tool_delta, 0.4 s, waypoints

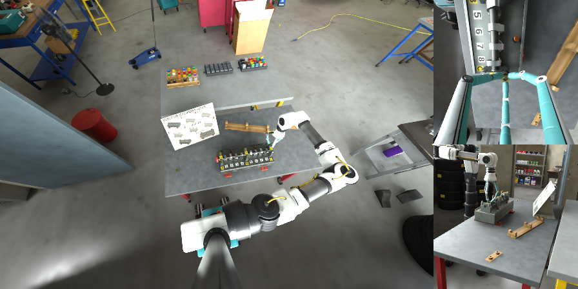R 393 952 494, 0 100 0, 32 0 95, 15, tips 0 -14 200, 11 7 200, -12 7 199. Base. Camera 1138, -1 89 46, 100 1 0

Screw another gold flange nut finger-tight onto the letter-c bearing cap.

R500500500500500531485t500514495i483491493m517491493 B500500500
